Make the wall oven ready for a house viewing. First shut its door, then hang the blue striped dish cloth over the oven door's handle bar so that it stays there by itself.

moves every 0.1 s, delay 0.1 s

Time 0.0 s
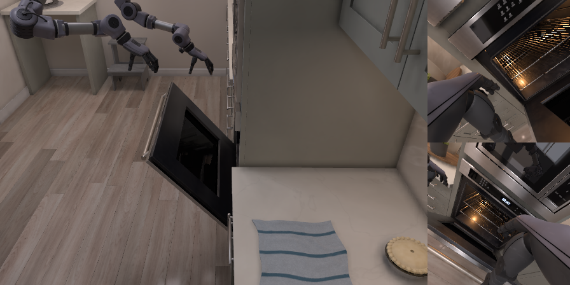C534 R423653626500600500600500498096t515488623i526605624m505606625r484606622l460602603e321595597 L481700725500600500400500502096t515512623i526395624m505394625r484394622l460398603e387626762

hold
R497502503500499499500t500503501i500497501m500496500r500496500l501497501 L502504508501497497500t500497501i500503501m500504500r500504500l501503501
R493505509500499497500t500507501i499493501m500493500r501493500l501495503 L506511522503492492500t500493501i499507501m500507500r501507500l501505503
R486511518501497494500t500510501i499490501m500490500r501490500l502493503 L507516532504488488500t500490501i499510501m500510500r501510500l502507503
R479516529501495490500t500511500i499490500m500489500r501490500l501494503 L507516535503488486500t500489500i499510500m500511500r501510500l501506503
R473520535501494488500t500510500i499490500m500489500r501490500l501495502 L506514533502491484500t500490500i499510500m500511500r501511500l501505502
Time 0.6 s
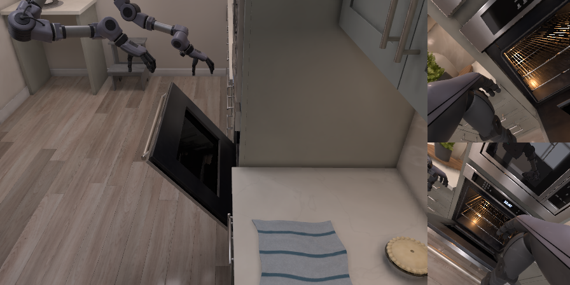C534 R418657633509600500600491502082t515498624i525595626m505596625r485596622l462595607e312603603 L485705736514599505402515488082t515502624i525405626m505404625r485404622l462405607e385628764

R470523539501494487500t500510500i499490500m500489500r501490500l501494502 L505513534502493482500t500490500i499510500m500511500r501511500l501506502
R471522538501493487500t500506500i500496500m500495500r500495500l502492502 L504510533500495482500t500494500i500504500m500505500r500505500l502508502
R473521536501493487500t500506500i500497500m500495500r500495500l502492501 L504505530499498482500t500494500i500503500m500505500r500505500l502508501
R478517529501495489500t500502500i500500499m500499500r500496500l501495501 L506496532498499482500t500498500i500500499m500501500l501505501
R484513521501497492500t500511500i500495500m500497500r500497500 L512483537498499481500t500489500i500505500m500503500
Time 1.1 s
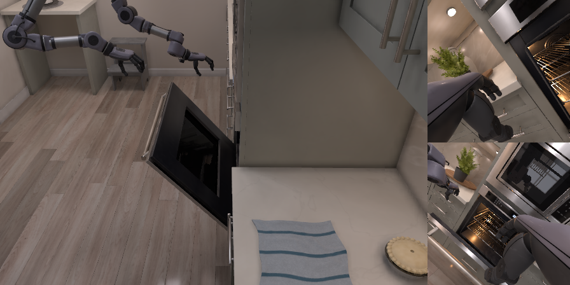C534 R405667650529596503595471512062t515509624i524586626m505585625r486586622l464584609e290620632 L488709752541591506411542481062t515491624i524414626m505415625r486415622l464416609e380632768

R492507511501498496500t500501500i500499500 L514474540498499481500t500499500i500501500
R498503504t500502500i500498500 L514469539498501482500t500498500i500502500
Rt500496500 L511466538498502483500t500504500
L507465536498504485500
L506463524498507488500
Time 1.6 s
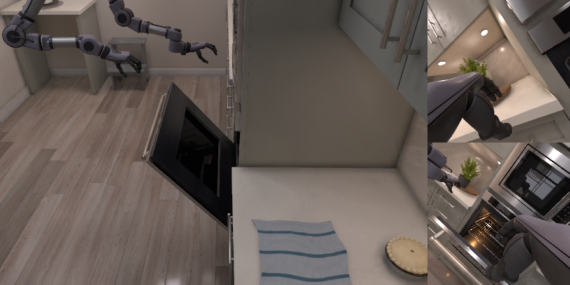C534 R402669655534594505593465514057t515511624i524583625m505583625r486584622l464584610e283622645 L496692773569572501429568481057t515489624i524417625m505417625r486416622l464416610e372638776

L508461512499510490500
L509462499499511493500e496502502
L507465491500512495500e498500497
L506468486500512497500
L505466486501513497500
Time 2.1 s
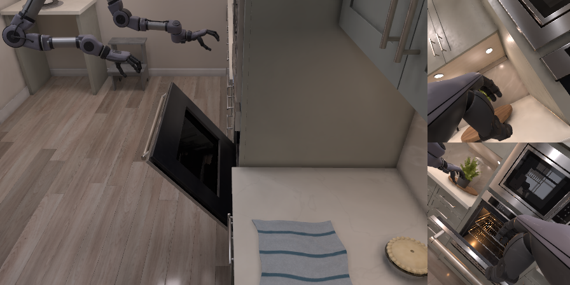C534 R402669654534594505593466514058t515510624i524583625m505583625r486584622l464584610e283622645 L500675773576564487435575493058t515490624i524417625m505417625r486416622l464416610e370639779

L503459485501516497500
L499452486502518498500
L494449489504518499500
L493460492504514500500
L496479496
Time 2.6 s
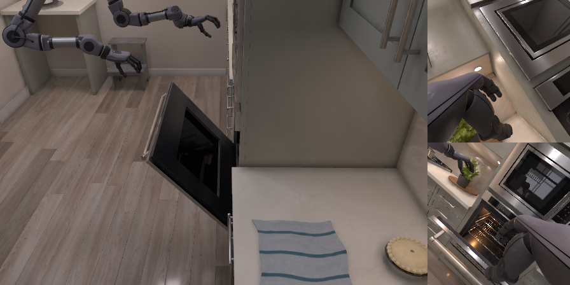C534 R402669655534594505593466514058t515510624i524583625m505583625r486584622l464584610e283622645 L499653766571563469438577515058t515490624i524417625m505417625r486416622l464416610e370639781

L499495499
hold
hold
L500501500
R500503500e500504500 L500504500e500504501
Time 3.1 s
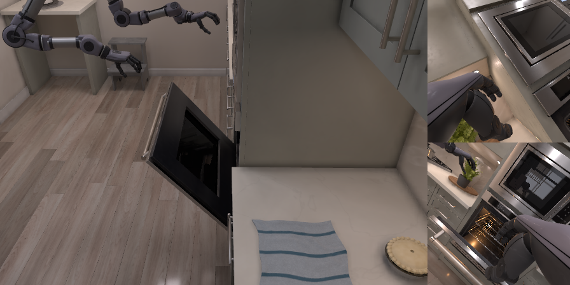C534 R402669655534594505593466514058t515510624i524583625m505583625r486584622l464584610e283622645 L498650765570564467438577517058t515490624i524417625m505417625r486416622l464416610e370639782

R500508500e500508499 L500508500e500509501
R500513500e500513499 L500512500e500513501
R500516500e500516499 L500516500e500517501
R500520500e500520500 L500520500e500520501
R500523500e500522502 L500524500e500521501
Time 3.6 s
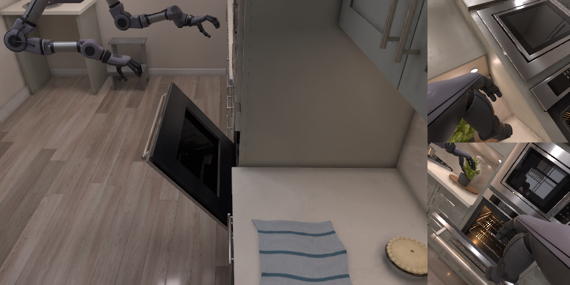C534 R402675655534594505593466514058t515510624i524583625m505583625r486584622l464584610e283627645 L498656765570564467438577517058t515490624i524417625m505417625r486416622l464416610e370644782

R500527500e500523504 L500527500e500521502
R500525500e500522503 L500524500e500521501
R500521500e500521500 L500521500e500521501
R500519500e500521499 L500520499e500521500
R500521500e500522500 L500521500e500522500
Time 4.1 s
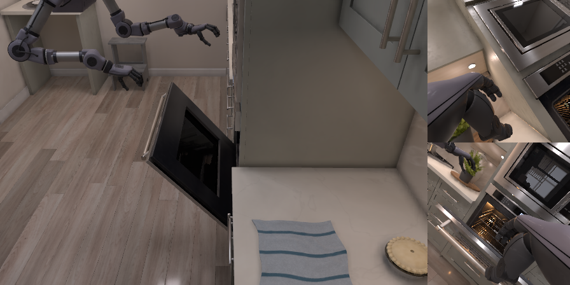C534 R402689654534594505593466514058t515510624i524583625m505583625r486584622l464584610e283641646 L498670765570563467438577517058t515490624i524417625m505417625r486416622l464416610e370657783

R500522501e500522500 L500521500e500522501
R500522500e500522500 L500522500e500521501
R500521500e500521500 L500522500e500522501
R500521500e500521500 L500521500e500521501
R500521500e500521500 L500521500e500521501
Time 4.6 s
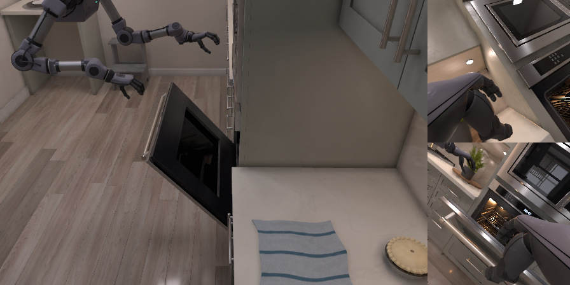C534 R402700655534594505593466514058t515510624i524583625m505583625r486584622l464584610e283652646 L498681765570563466438577517058t515490624i524417625m505417625r486416622l464416610e370669783

R500521500e500521499 L500521500e500521500
R500520500e500521499 L500520500e500521500
R500521500e500521500 L500521500e500521501
R500521500e500521500 L500522500e500521501
R500520500e500520500 L500520500e500521501
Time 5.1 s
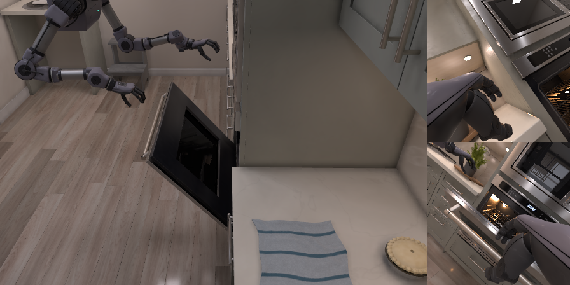C534 R402711655534594505593466514058t515510624i524583625m505583625r486584622l464584610e283663646 L498692765570563467438577517058t515490624i524417625m505417625r486416622l464416610e370680783

R500520500e500521499 L500520500e500521500
R500521500e500521500 L500521500e500521500
R500521500e500521500 L500521500e500521500
R500521500e500521500 L500520500e500521500
R500521500e500521500 L500521500e500522500
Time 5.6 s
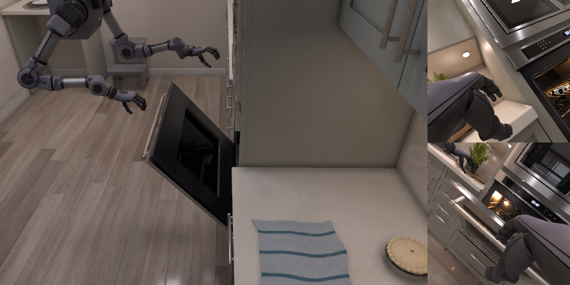C534 R402721655534594505593466514058t515510624i524583625m505583625r486584622l464584610e283672646 L498702765570564467438577517058t515490624i524417625m505417625r486416622l464416610e370688783

R500522500e500522500 L500523499e500522501
R500521500e500521500 L500521500e500521501
R500521500e500521500 L500521500e500521501
R500520500e500521500 L500520500e500521501
R500520500e500521499 L500521500e500521500
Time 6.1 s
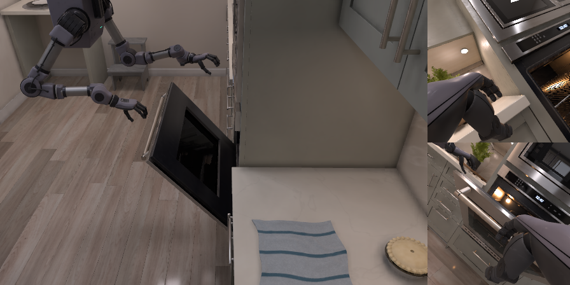C534 R402732655534594505593466514058t515510624i524583625m505583625r486584622l464584610e283683646 L498713765570563467438577517058t515490624i524417625m505417625r486416622l464416610e370699783

R500520500e500521499 L500520500e500521500
R500520500e500521499 L500520500e500521500
R500518500e500520498 L500517500e500521500
R500514500e500517496 L500513500e500519500
R500510500e500512497 L500510499e500514500
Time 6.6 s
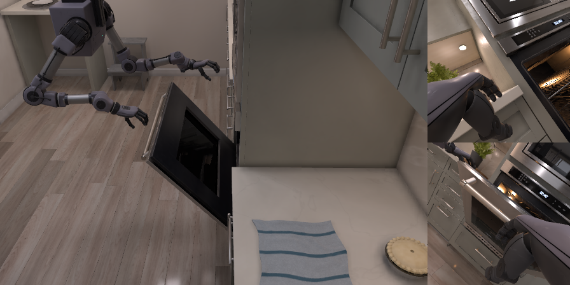C534 R402742655534594505593466514058t515510624i524583625m505583625r486584622l464584610e283694645 L498723765570564467438577518058t515490624i524417625m505417625r486416622l464416610e370711782

R500505500e500506499 L500505500e500506500
L500502500
hold
hold
hold
hold
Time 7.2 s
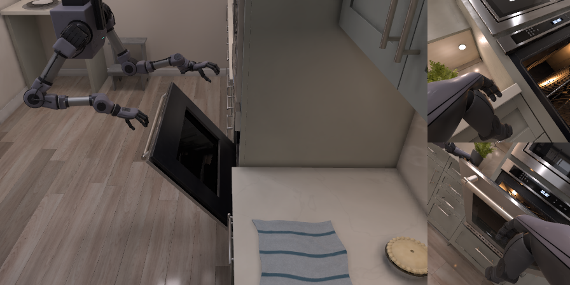C534 R402744655534594505593466514058t515510624i524583625m505583625r486584622l464584610e283697645 L498725765570563467438577517058t515490624i524417625m505417625r486416622l464416610e370714782

R504499500 L491480500504507503500
R509496501 L482461501508512506500
R516492503 L475454507510511509500
R522488503500500501500 L471457509511508511500
R527483502 L472455504510507512500
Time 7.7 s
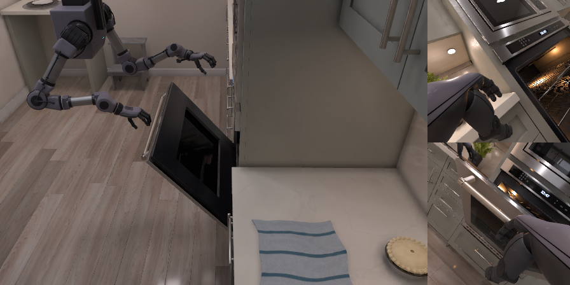C534 R408741655533594505593466514058t515510624i524583625m505583625r486584622l464584610e289702646 L488708767557575467434566536058t515490624i524417625m505417625r486416622l464416610e370714785

R530478500500500501500 L477452498509506513500
R533473499500500502500 L476451499508503515500
R539469499m500507500 L476453503508500515500
R541469499499500502500m500508501r499506500 L472456507507497515500
R540471499499500503500m500509501 L468460511506495515500
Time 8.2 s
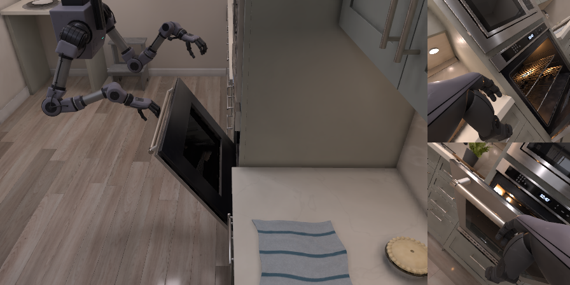C534 R422729655532595505594468514055t515510624i524583625m505578625r486580622l464584610e303709645 L475687768537590476423544547058t515490624i524417625m505417625r486416622l464416610e380709782

R540473499500499504500m500509501r499505500 L472470511505495513500
R540474499500499504500m500508500r500504500 L479479508503496509500
R541474498500500504500 L488488504502497505500
R540477499500500503500m500507500
R537480499499500503500 L500499500500500501500
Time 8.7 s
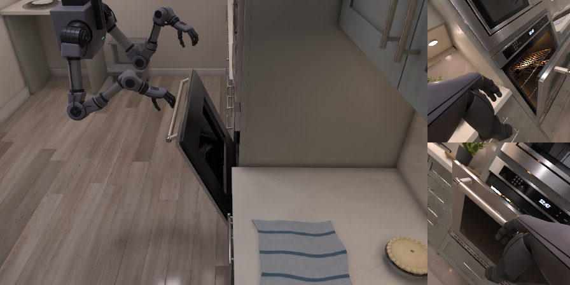C534 R443714655527596505595472514058t515510624i524583625m505584625r486586622l464584610e338716647 L463676772524596484414529542058t515490624i524417625m505417625r486416622l464416610e389703778

R534483499499500503500r500499500 L501500500
R530486499m500503500r500498500
R527489499500500502500m500502500
R524490499500500502500m500500499r500498500
R524490499500500502500m500499499
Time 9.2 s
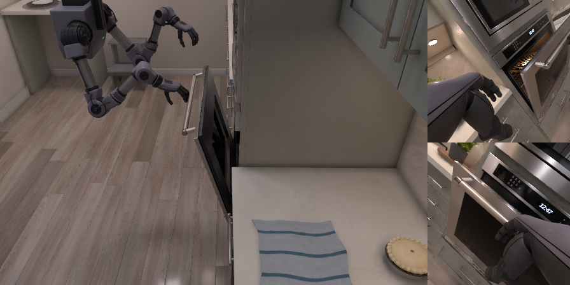C534 R458707654524597504596476514060t515510624i524583625m505588625r486584622l464584610e359714653 L463676772524596484414528542058t515490624i524417625m505417625r486416622l464416610e389703778

R524490499m500497500
R523489500499500501500m500497500
R518486505499498501500
R512482513500496500500m500498500
R502476522501494499500
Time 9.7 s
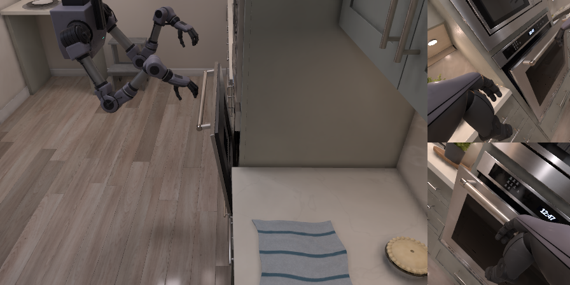C534 R467701656522598504596478517058t515510624i524583625m505584625r486584622l464584610e371711657 L463676772524596484414528542058t515490624i524417625m505417625r486416622l464416610e389703778

R494471530502492498500
R490468535502490498500
R489467537502490498500
R489469535503490499500
R489470533503490499500
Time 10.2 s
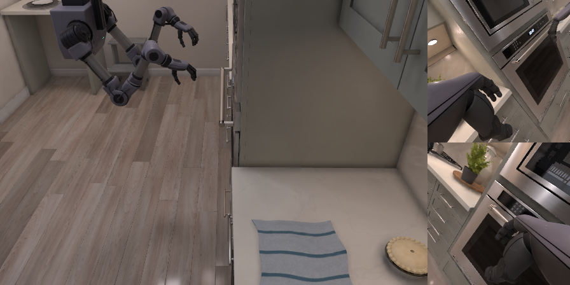C534 R464685672524596511592474530058t515510624i524583625m505583625r486584622l464584610e381707669 L463676772523596484414528542058t515490624i524417625m505417625r486416622l464416610e389703778

R492477525502492499500
R495485516501495499500
R497493508
hold
R500500500
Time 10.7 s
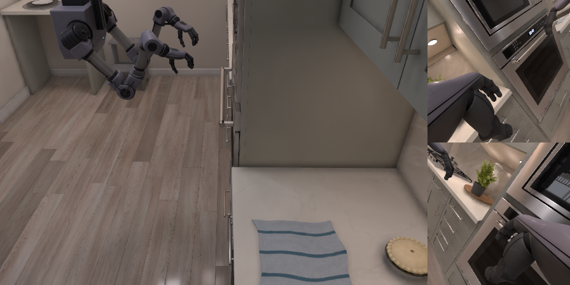C534 R461676682524596515588472538058t515510624i524583625m505583625r486584622l464584610e387703679 L463676772523596484414528542058t515490624i524417625m505417625r486416622l464416610e389703778

hold
hold
B501497499
B502491497
B503484495
B505477493
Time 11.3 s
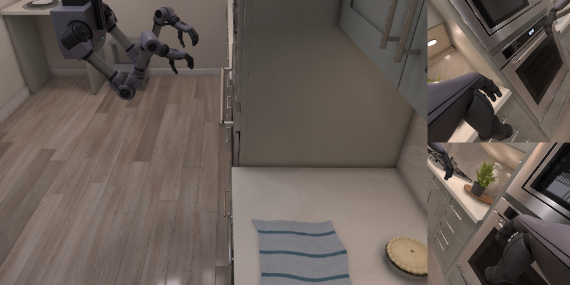C534 R461677681524596515588472538058t515510624i524583625m505583625r486584622l464584610e387703678 L463676771523596484414528543058t515490624i524417625m505417625r486416622l464416610e390703777

B506471491
B507465490
B508459488
B509453486
L500500499 B510449484
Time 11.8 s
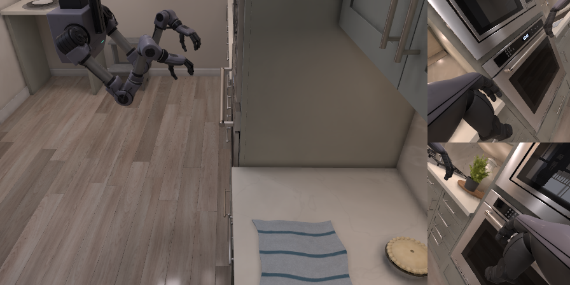C534 R462676660525596515589472535058t515510624i524583625m505583625r486584622l464584610e388703659 L467676750523596483416528546058t515490624i524417625m505417625r486416622l464416610e394703758

B512443483
B512439482
B513435481
B513433480
B513432479
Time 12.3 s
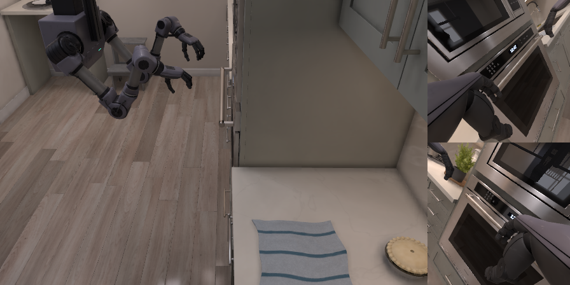C534 R462676616526596513591472529058t515510624i524583625m505583625r486584622l464584610e388703617 L474676706522596481419528551058t515490624i524417625m505417625r486416622l464416610e401703716

B514428478
B514427478
B514426478
B514426478
B515426478
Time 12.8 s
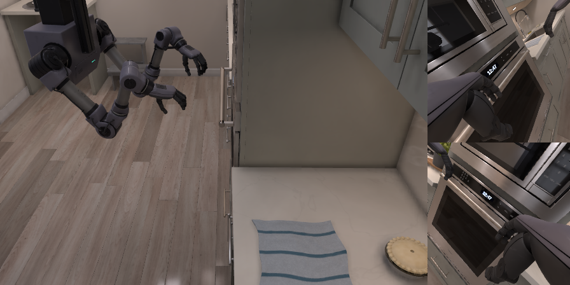C534 R458676567527596511594472521058t515510624i524583625m505583625r486584622l464584610e384703574 L477676656520596480423528558058t515490624i524417625m505417625r486416622l464416610e406703670

B514428478
B514428478
B513432479
B513435481
B512437481
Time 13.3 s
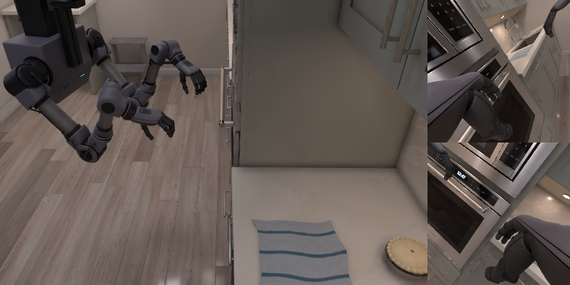C534 R451676524527596509595472515058t515510624i524583625m505583625r486584622l464584610e379703540 L476676610518596478428528563058t515490624i524417625m505417625r486416622l464416610e407703635

B512442482
B511446483
B510450485
B509456487
B508460488
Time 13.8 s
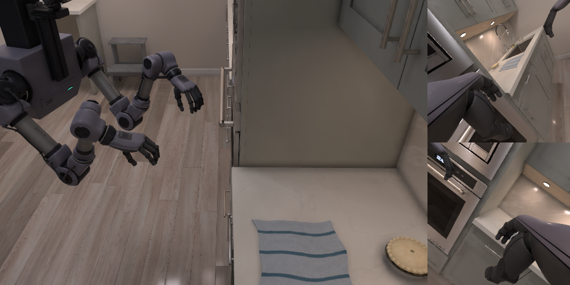C534 R443676486528596507596472509058t515510624i524583625m505583625r486584622l464584610e371703507 L473676571517596477432528568058t515490624i524417625m505417625r486416622l464416610e405703600

B507467490
B505473492
B504479494
B503486496
hold
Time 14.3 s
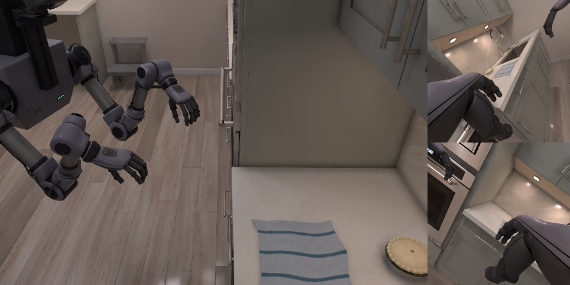C534 R437676465528596506596472505058t515510624i524583625m505583625r486584622l464584610e366703489 L470676549516596477434528570058t515490624i524417625m505417625r486416622l464416610e403703581

B503497499
B509495500
B517489500
B526482500
B535476500
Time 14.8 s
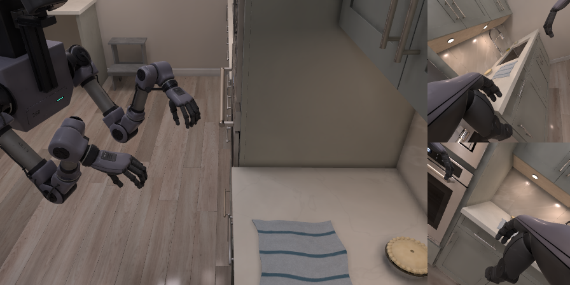C534 R438677461528596506596472505058t515510624i524583625m505583625r486584622l464584610e368703484 L472676545516596477434528570058t515490624i524417625m505417625r486416622l464416610e406703576

B543472501
B548469501
B553466500
B557463500
B559462500
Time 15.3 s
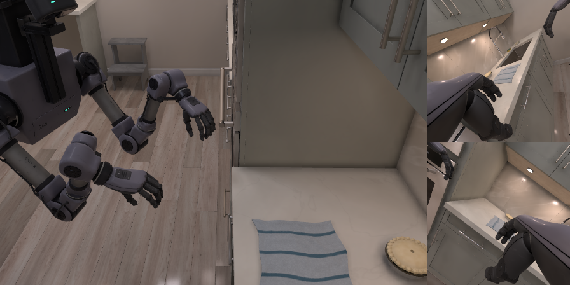C534 R454677439528596506596472505058t515510624i524583625m505583625r486584622l464584610e384703462 L488676523516596477434528570058t515490624i524417625m505417625r486416622l464416610e421703554

B558463500
B558463500
B555464501
B553466501
B548469500
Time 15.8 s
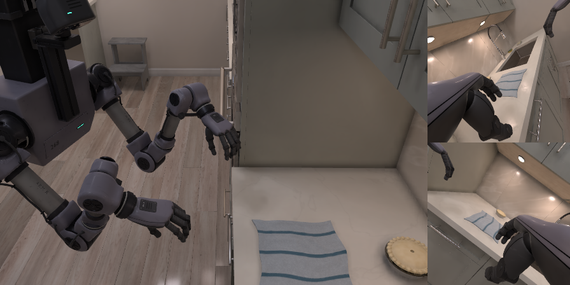C534 R475676409528596506596472505058t515510624i524583625m505583625r486584622l464584610e405703433 L509676493516596476434528570058t515490624i524417625m505417625r486416622l464416610e442703524

B541473500
B535478500
B526484500
B518489500
B508494500
